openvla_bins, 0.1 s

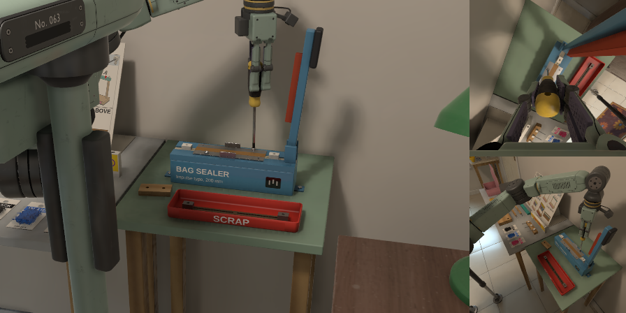R 48 -166 1332, -1 91 42, 29 40 -87, 30. Base. Camera 642, 3 -91 -41

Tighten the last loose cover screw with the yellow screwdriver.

127 129 128 126 168 146 2 128 128 128
